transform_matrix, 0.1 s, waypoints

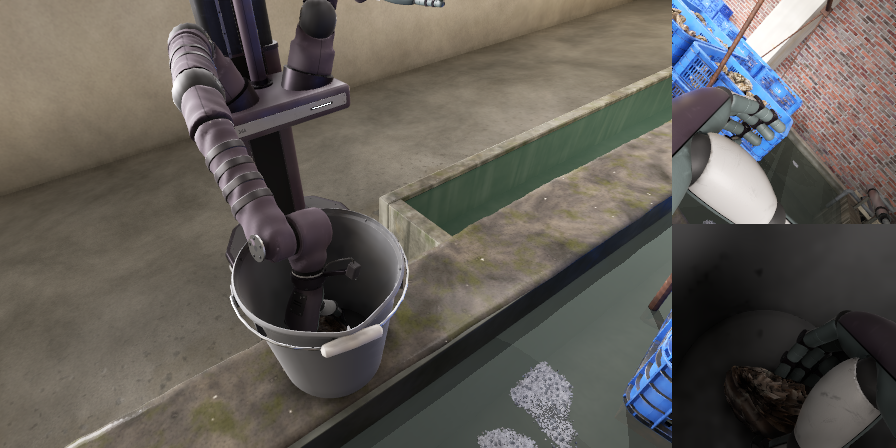R 778 -226 30, 1 36 -93, 42 -85 -32, 52, tips 14 6 140, 21 72 141, 4 74 141, -13 77 136, -27 75 121. L 529 145 573, 78 -62 -8, -62 -78 -9, 114, tips 15 24 137, 21 -109 141, 4 -109 141, -13 -110 136, -28 -111 118. Camera 1179 -396 685, -69 35 -64, 52 85 -9
right matrix: 0.908 0.419 0.015 0.778 0.386 -0.849 0.361 -0.226 0.164 -0.322 -0.932 0.030; gripper: 0.052; thumb: 0.014 0.006 0.140; index: 0.021 0.072 0.141; middle: 0.004 0.074 0.141; ring: -0.013 0.077 0.136; little: -0.027 0.075 0.121
left matrix: 0.009 -0.621 0.784 0.529 -0.122 -0.779 -0.616 0.145 0.992 -0.090 -0.083 0.573; gripper: 0.114; thumb: 0.015 0.024 0.137; index: 0.021 -0.109 0.141; middle: 0.004 -0.109 0.141; ring: -0.013 -0.110 0.136; little: -0.028 -0.111 0.118

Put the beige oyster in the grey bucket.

right matrix: 0.908 0.418 0.014 0.778 0.386 -0.851 0.355 -0.226 0.160 -0.318 -0.935 0.031; gripper: 0.055; thumb: 0.014 0.003 0.140; index: 0.021 0.074 0.141; middle: 0.004 0.077 0.141; ring: -0.013 0.080 0.136; little: -0.027 0.078 0.121
left matrix: 0.008 -0.621 0.784 0.529 -0.122 -0.779 -0.616 0.146 0.993 -0.091 -0.082 0.573
